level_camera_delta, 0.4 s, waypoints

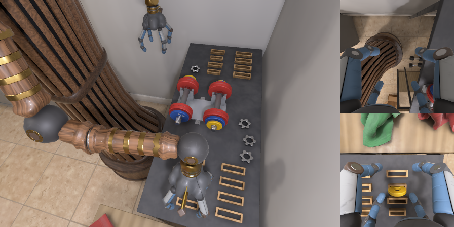R -4 737 121, -7 97 -25, -50 18 85, 116, tips 0 -68 179, 68 0 178, 0 68 179, -67 0 178. L -140 691 921, -4 99 -13, 86 10 50, 136, tips 0 78 179, 77 0 179, 0 -78 179, -77 0 179. Base. Camera 1621, -8 84 54, 100 9 0

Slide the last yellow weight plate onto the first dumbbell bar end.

R500532501t500500499i500500500m500500500r500500500 L500500500500500500499t500500500i500500500m500500500r500500500 B500500500
